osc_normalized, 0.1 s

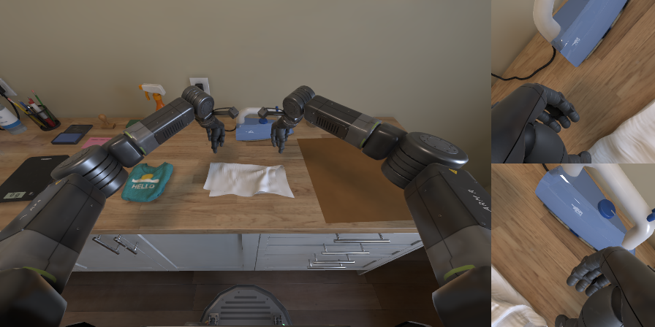R 598 -127 994, -26 -5 -97, 95 19 -26, 39, tips 15 20 124, 21 74 125, 4 74 126, -12 75 122, -28 77 109. L 600 108 994, -26 5 -97, -94 21 26, 40, tips 15 -20 124, 21 -74 125, 4 -74 125, -12 -75 122, -27 -77 109. Base. Head 0 48. Camera 73 0 1481, 67 0 -74, 0 -100 0

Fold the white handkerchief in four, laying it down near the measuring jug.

[-0.013, -0.001, 0.020, 0.002, -0.031, 0.041, 0.17, 0.000, 0.000, 0.000, 0.000, 0.000, 0.000, 0.000, 0.000, 0.000, 0.000, 0.000, 0.000, 0.000, 0.000, 0.000, -0.013, 0.000, 0.023, -0.006, -0.041, -0.039, 0.17, 0.000, 0.000, 0.000, 0.000, 0.000, 0.000, 0.000, 0.000, 0.000, 0.000, 0.000, 0.000, 0.000, 0.000, 0.000, 0.000, 0.000, 0.000, 0.000, 0.000]
